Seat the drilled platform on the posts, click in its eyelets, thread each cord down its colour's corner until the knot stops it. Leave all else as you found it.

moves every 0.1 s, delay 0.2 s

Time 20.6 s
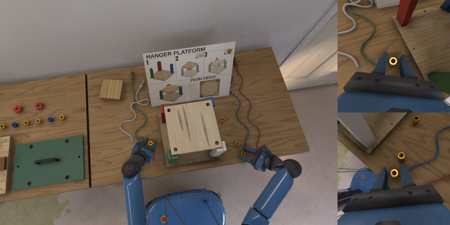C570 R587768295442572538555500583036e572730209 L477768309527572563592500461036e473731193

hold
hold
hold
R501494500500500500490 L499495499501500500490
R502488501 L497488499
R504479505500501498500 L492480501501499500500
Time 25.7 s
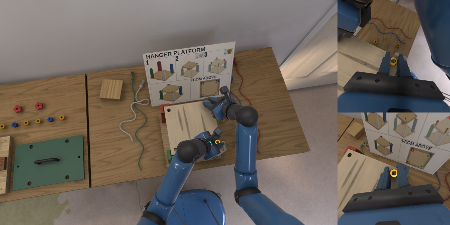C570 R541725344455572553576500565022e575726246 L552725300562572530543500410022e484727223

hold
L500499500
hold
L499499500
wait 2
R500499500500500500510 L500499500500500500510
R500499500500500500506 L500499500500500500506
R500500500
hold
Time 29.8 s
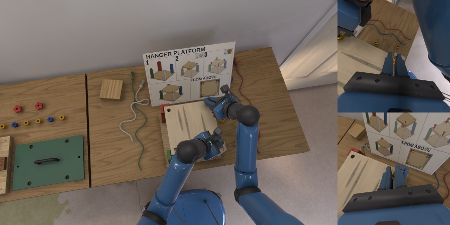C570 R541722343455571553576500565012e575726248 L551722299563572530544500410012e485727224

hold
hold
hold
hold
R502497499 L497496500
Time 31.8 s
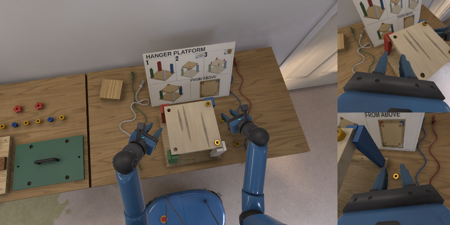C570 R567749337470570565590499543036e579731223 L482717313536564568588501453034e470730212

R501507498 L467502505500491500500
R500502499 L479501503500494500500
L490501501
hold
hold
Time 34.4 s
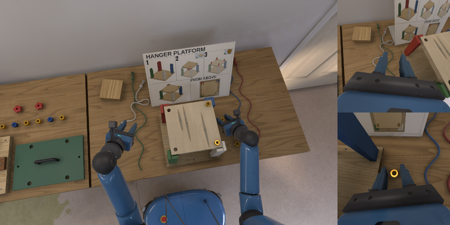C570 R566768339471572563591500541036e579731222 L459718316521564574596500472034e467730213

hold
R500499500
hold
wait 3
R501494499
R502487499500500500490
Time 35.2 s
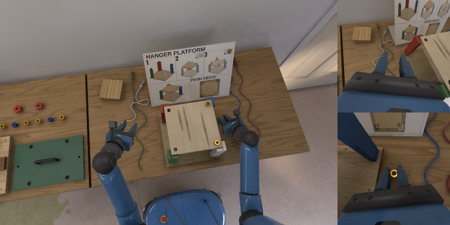C570 R566768339471572563591500541022e579731222 L459718316521564574596500472034e467730213

R505477500501501500500
R509467503503501500500
R514456508505502500500
R518448512507503500500
R519446514508503499500
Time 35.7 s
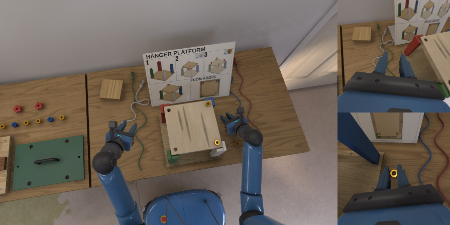C570 R568758339472571565591499541022e579731223 L459718316521564574596500472034e467730213

R516447516509502499500
R503451514508499499500
R488457511506496499500
R469464507505492500500
R453470503503489500500
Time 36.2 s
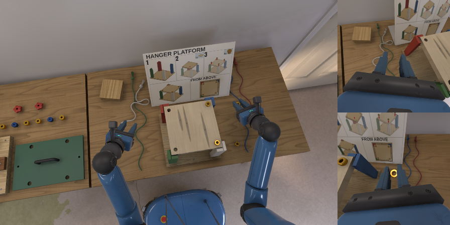C570 R576730346475561575593492537022e580730232 L459718316521564574596500472034e467730213

R445473501502487500500
R441474501502485500500
R440476500501485500500
R441479498500486500500
R443486493498486500500
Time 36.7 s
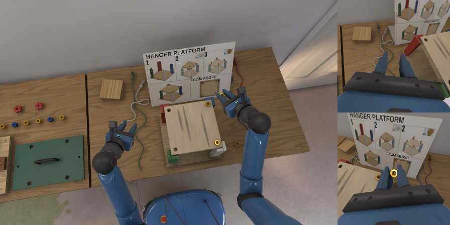C570 R551712349460557572583489555022e577727243 L459718316521564574596500472034e467730213

R446496487495486499500
R450509480493487498500
R454520474491488497500
R462525472490489496500
R470523474491490496500
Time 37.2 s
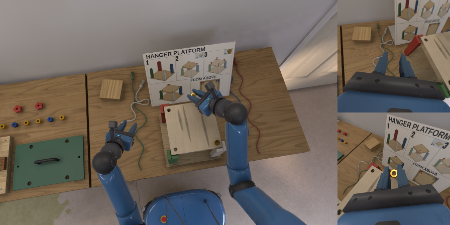C570 R520708344444562555565492575022e569724252 L459719316521564574596500472034e467730213

R479517481493493498500
R488511489495496499500
R495505495
R499501499
hold
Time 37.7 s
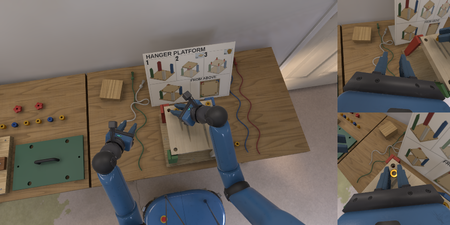C570 R504719332441572536553500585022e564724251 L459718316521564574596500472034e467730213

hold
R494500504501500499500
R488501507
R485503508
R486504508
R491503506
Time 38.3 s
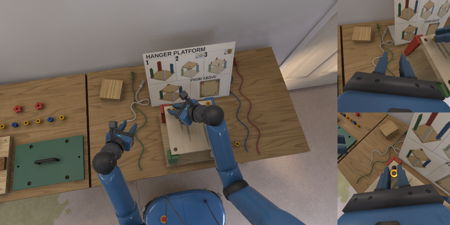C570 R501720333441572536552500585022e563723252 L459718316521564574596500472034e467730213

R496503502
R499503501
R500503500
R500503499
R500504500
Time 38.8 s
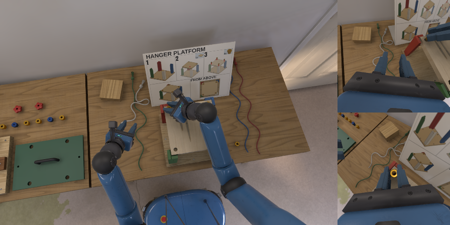C570 R497722336441572537552500585022e561722254 L459718316521564574596500472034e467730213

R500505500
R500504500
R500502500
hold
hold
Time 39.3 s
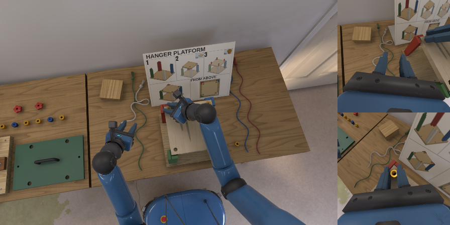C570 R497725336441572537552500585022e561722253 L459718316521564574596500472034e467730213

R500500499500500500510
R500500499500500500507
hold
hold
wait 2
R500498500
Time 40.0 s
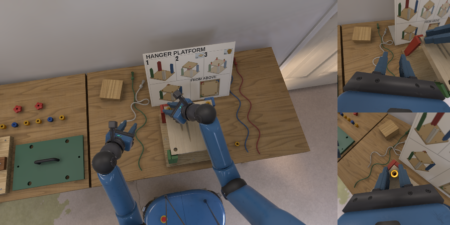C570 R497725336441572537552500585028e562723252 L459718316521564574596500472034e467730213

R500493500
R500488500
R500491500
hold
hold
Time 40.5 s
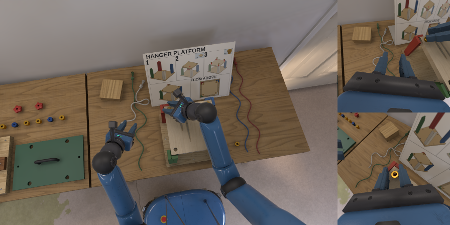C570 R497721336441572537552500585029e561722254 L459718316521564574596500472034e467730213

R500499500500500500484
hold
hold
hold
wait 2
R500501500
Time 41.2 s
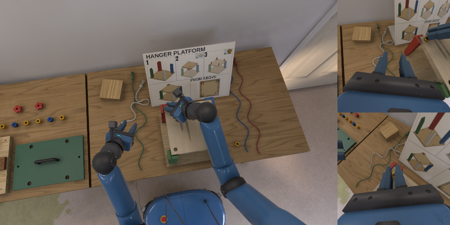C570 R497721336441572537552500585013e561722254 L459718316521564574596500472034e467730213

R500504500
R500507500
R501509499
R501509499
R500512500
R500515500 L500500501
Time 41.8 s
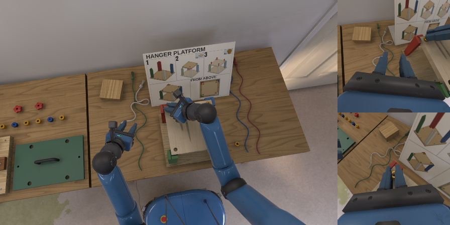C570 R497723336441571537552499585013e561722253 L459718316521564574596500472034e467730213

hold
R501513500
R500505500
R500497500
R500495499
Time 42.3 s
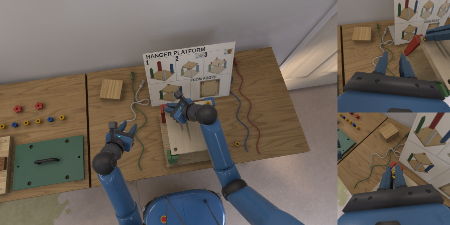C570 R497723336440570538553499585012e562723252 L459718316521564574596500472034e467730213

hold
hold
hold
hold
R500500501
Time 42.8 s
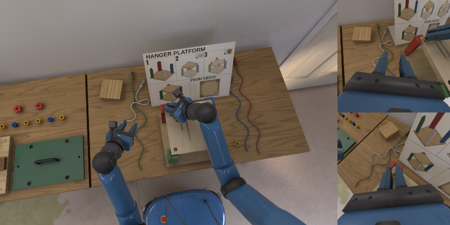C570 R497722336441572537553500585013e561722254 L459718316521564574596500472034e467730214

hold
R500500501
hold
hold
R504496499
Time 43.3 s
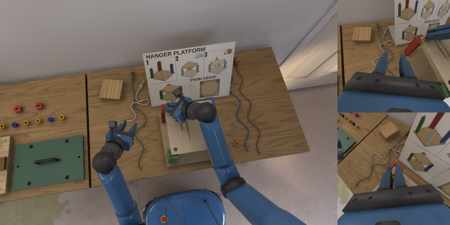C570 R497722337441572536552500585013e561722254 L459718316521564574596500472034e467730214

R509493498501500500524
R519491496503500500500
R530490494504500501500
R543491493506501500500
R553493492507502500500
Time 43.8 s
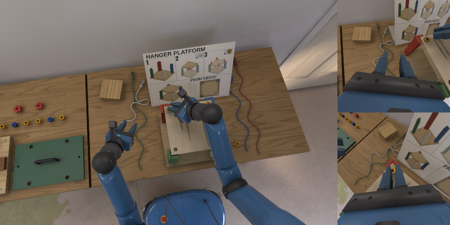C570 R503719335441571539553497585013e563723253 L459718316521564574596500472034e467730214

R559496491508503499500
R561497491508503498500
R562498492508504498500
R562499492507506498500 L500500500
R560502491506506497500
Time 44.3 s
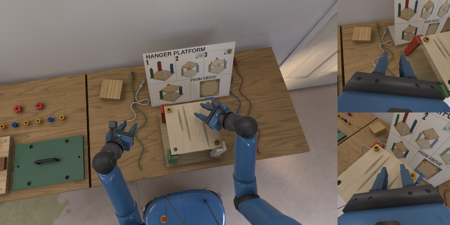C570 R530716331444566550556486582037e574728241 L459718316521564574596500472034e467730214

R557506489504506496500
R550516486501505497500
R543527483497504498500
R535539479494503499500
R528547476491502501500
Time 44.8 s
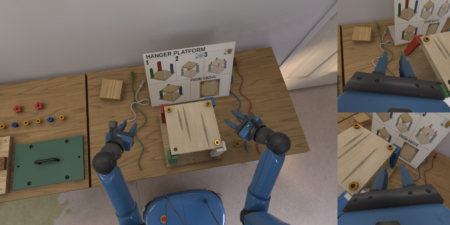C570 R565721323453564561563476574037e580731226 L459718316521564574596500472034e467730214

R525551475490501502500
R523551475490501504500
R519545477491502505500
R516537481492502504500
R511526487495502503500
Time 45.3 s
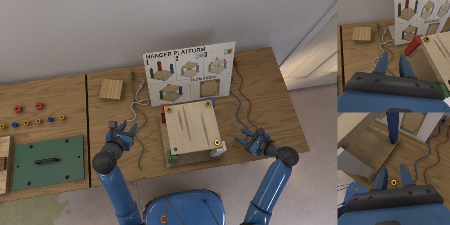C570 R580747310451571551566492575037e576731212 L459718316521564574596500472034e467730214

R506516492497501502500
R503507496
hold
hold
hold
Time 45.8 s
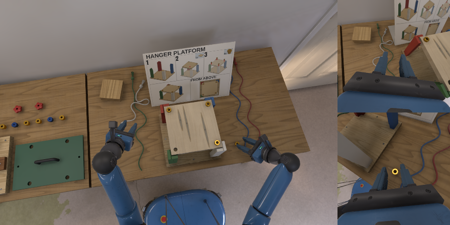C570 R584757305449572547568500574037e573730210 L459718316521564574596500472034e467730214

hold
hold
R500500499
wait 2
R500499500
hold
R500501500
R498506501
R497512503500501500500
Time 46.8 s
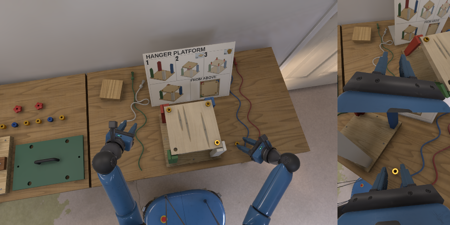C570 R584757304449572547568500574037e573730210 L459718316521564574596500472034e467730214

R495519505
R494523505
R495519504
R497511502499500500500
R499505500
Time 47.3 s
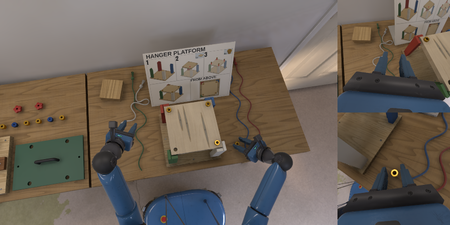C570 R581766307449572548568500573037e573730209 L459718316521564574596500472034e467730214

hold
hold
R500499500500500500479
hold
hold
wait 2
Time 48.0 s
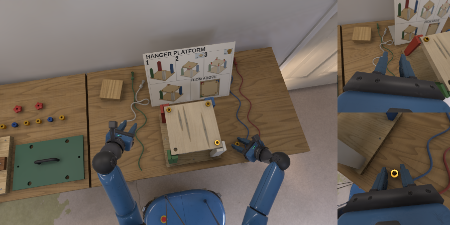C570 R581768307449572547568500573037e573730209 L459718316521564574596500472034e467730214

hold
hold
hold
hold
R500500500500500500490
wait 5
R501495500
R501488500501500500500
R500479502502499499500
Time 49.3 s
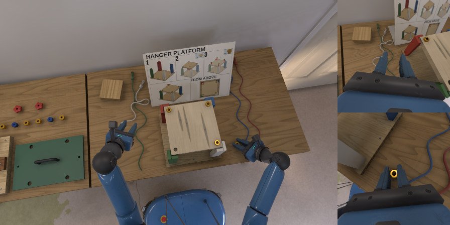C570 R581768307449572547568501573022e573730209 L459718316521564574596500472034e467730214

R497469505503498498500
R493459511504497498500
R488453517506496497500
R483450521508495496500
R480448524510495497500
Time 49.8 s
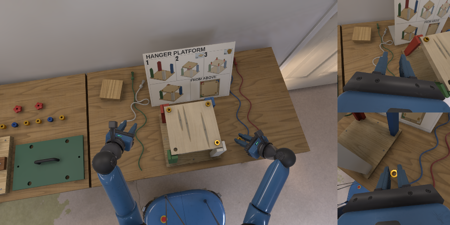C570 R580754310450571549566495575022e575731211 L459718316521564574596500472034e467730214

R479447525510495497500
R479448525510495498500
R478448526510496499500
R478448524510497500500
R476453519508497500500
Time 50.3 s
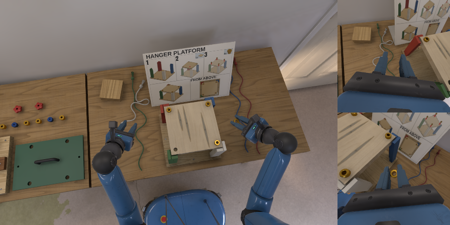C570 R569725323450566556558477578022e580731226 L459718316521564574596500472034e467730214

R473463511505497501500
R469476497502496502500
R464490483498495503500
R460505471494494503500
R458515462492493502500
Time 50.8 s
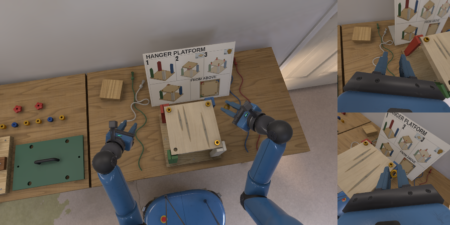C570 R552703329445559559553469579022e581728242 L459718316521564574596500472034e467730214

R458518458490492502500
R458519457489491501500
R458520457489490500500
R459519458489490500500
R464517462490491499500
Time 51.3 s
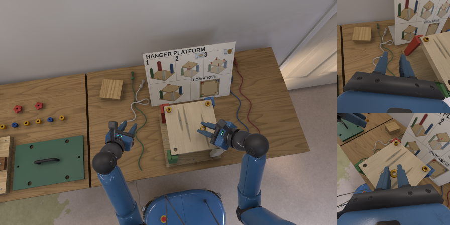C570 R529711308436566540541485590022e576730231 L459718316521564574596500472034e467730214

R471514467491492499500
R480510477493494499500
R488506486496496499500
R495503494
hold
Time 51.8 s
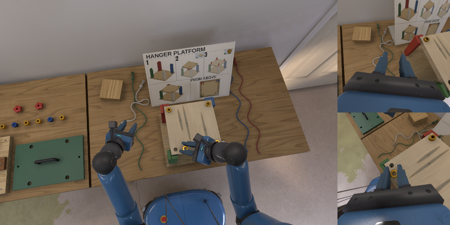C570 R512719291433572520528499596022e575731225 L459718316521564574596500472034e467730214

hold
hold
R493501501500499500500
R486502503
R483503504500499500500
R484504504
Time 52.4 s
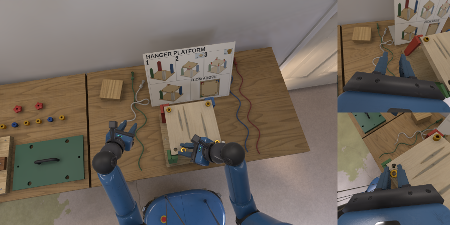C570 R510720290433572519527500596022e575731225 L459718316521564574596500472034e467730214

R489504503
R495503501
R498502500
R500503499
R501504499
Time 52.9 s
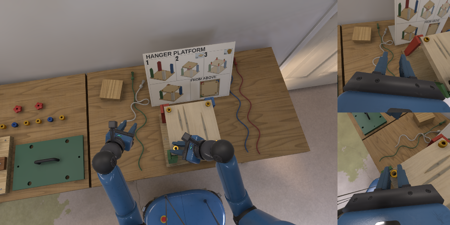C570 R503722292433572518526500597022e573730228 L459718316521564574596500472034e467730214

R500504500
R500504500
R500504500
R500503500
hold
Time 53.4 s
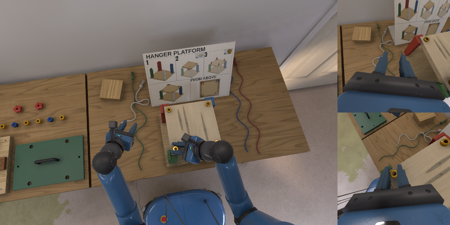C570 R503724292433572518526500597022e574730226 L459718316521564574596500472034e467730214

hold
hold
R500500500500500500510
R500500500500500500506
hold
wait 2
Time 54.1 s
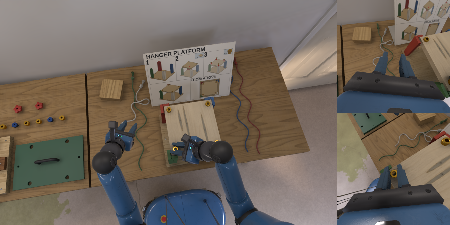C570 R503725292433572518526500597027e574731226 L459718316521564574596500472034e467730214

hold
R500496500
R500489500
R500489499500500500484
R500494500
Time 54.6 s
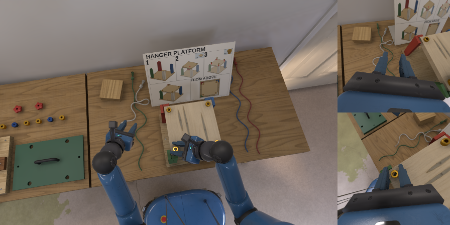C570 R503724292433572518526500597028e574730226 L459718316521564574596500472034e467730214

R500498500
hold
R500502500
R500506500
R500508500
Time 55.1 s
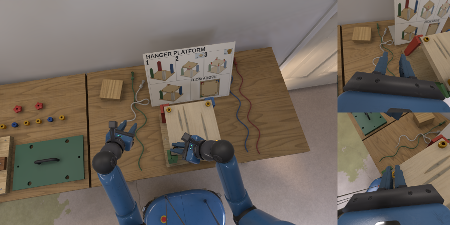C570 R503721292433572518526500597012e573730228 L459718316521564574596500472034e467730214

R500509500
R500511500
R500514500
R500515500
hold
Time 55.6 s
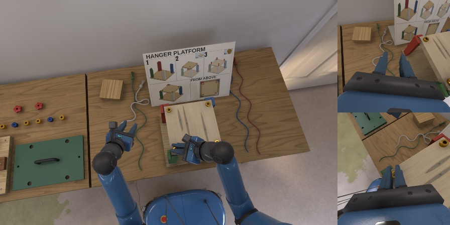C570 R503723292432571519526499597012e574730226 L460718316521564574596500472034e467730213

R500510500
R500500501
R500496501
R500495501
hold
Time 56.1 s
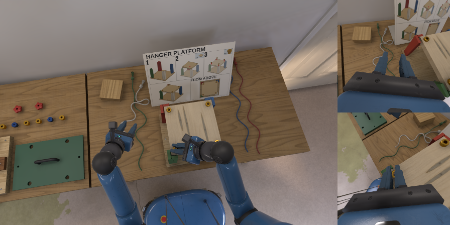C570 R503723292432571518526500597012e574731226 L459719316521564574596500472034e467730213

hold
hold
hold
R502497501 L502501494501503500530
R506493504500502500520 L505502486502506499500
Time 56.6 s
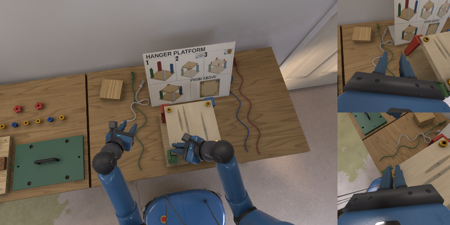C570 R503722292433572518526500597012e573730227 L459718316521564574596500472034e467730214

R512490510501505501500 L509503473504511497500
R518488518502508502500 L514504462507515496500
R525488529503512502500 L516501458509515496500
R531489539504515502500 L516498460510514496500
R535492546505516503500 L512498471508510496500
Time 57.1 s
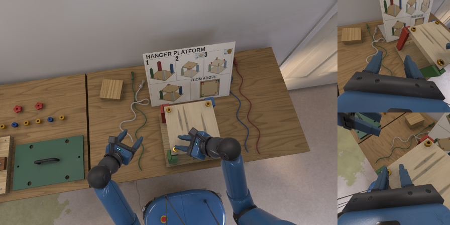C570 R510717298434570526535499594032e573730229 L464720302537557573589499455064e471731203

R537494549505517503500 L508499483505506497500
R537494550505518502500 L504500493
R538494551505517502500 L501500499500501499500
R538494550505516501500
R538495549504515501500
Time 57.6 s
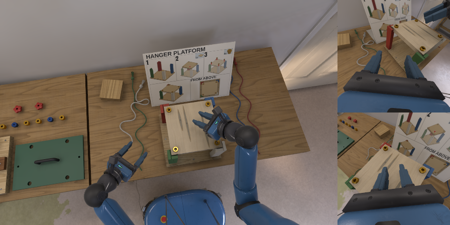C570 R530713324442564551562494578032e575729235 L469719291550547573583500444064e479730190

R538499546503514501500
R539504544502514500500
R539512541500513500500
R538521537498512500500
R538529534496512499500
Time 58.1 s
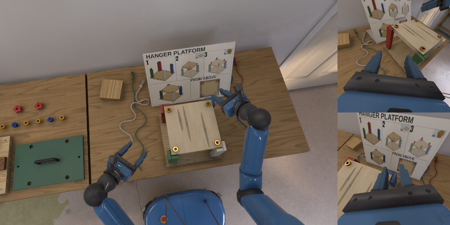C570 R552713350457560568581492558032e577727246 L469719291550547573582500443064e479730191

R538534531494512499500
R538537530494511500500
R538538529494510499500
R538538529493510499500
R536536528492509499500
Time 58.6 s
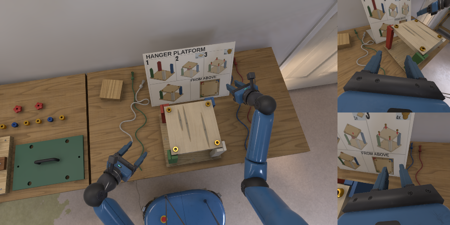C570 R573730368472567569591496540032e582724254 L469719291550547573582500443064e479730191

R531532523493508499500
R526526518494506499500
R518518512495504499500 L500500499
R511510507497503499500
R504505502
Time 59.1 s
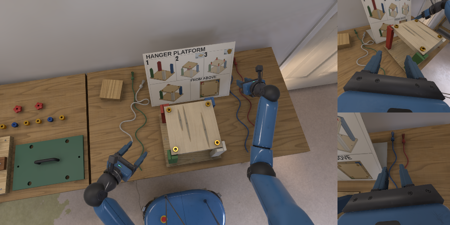C570 R591748381482576563596500527032e587717265 L469719291550547573582500443064e479730191

R501501500
hold
hold
hold
B505495500
B512487500
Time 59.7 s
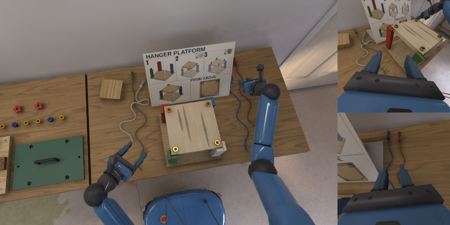C570 R593750382484577562597500526032e588716268 L469719291550547573582500443064e479730191

B520478500
B525471499
B529467499
B530466499
B528469499
